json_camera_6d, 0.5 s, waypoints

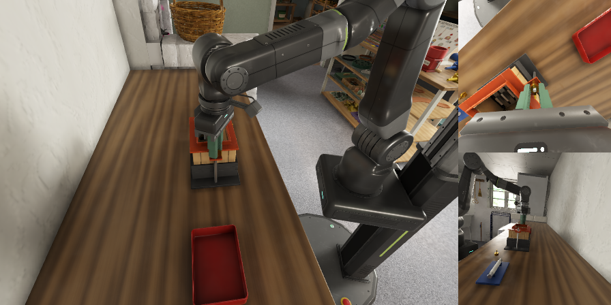R -34 -6 567, -4 75 66, -38 60 -70, 17. Base. Camera 502, 3 -75 -67
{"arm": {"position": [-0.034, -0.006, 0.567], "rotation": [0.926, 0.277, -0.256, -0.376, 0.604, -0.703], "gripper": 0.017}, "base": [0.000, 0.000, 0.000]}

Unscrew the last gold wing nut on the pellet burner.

{"arm": {"position": [-0.036, -0.008, 0.565], "rotation": [0.925, 0.278, -0.259, -0.378, 0.605, -0.701], "gripper": 0.034}, "base": [0.000, 0.000, 0.000]}
